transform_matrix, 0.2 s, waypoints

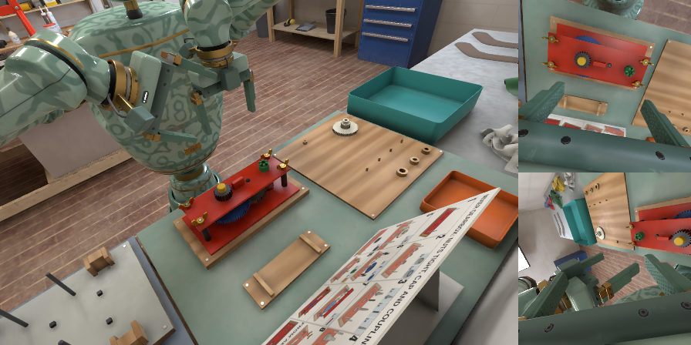R 453 -62 366, -2 81 -59, -1 -59 -81, 110. L 412 19 293, 0 0 -100, 0 100 0, 110. Base. Camera 878 -236 585, -63 41 -66, 63 77 -12
right matrix: 1.000 -0.007 -0.019 0.453 0.012 -0.590 0.807 -0.062 -0.017 -0.808 -0.590 0.366; gripper: 0.110
left matrix: -1.000 0.000 -0.001 0.412 0.000 1.000 0.001 0.019 0.001 0.001 -1.000 0.293; gripper: 0.110
base: 0.000 0.000 0.000

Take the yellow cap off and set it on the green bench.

right matrix: 0.997 -0.057 0.053 0.457 -0.077 -0.774 0.629 -0.081 0.006 -0.631 -0.776 0.352
left matrix: -1.000 0.000 0.000 0.411 0.000 1.000 0.000 0.019 0.000 0.000 -1.000 0.293
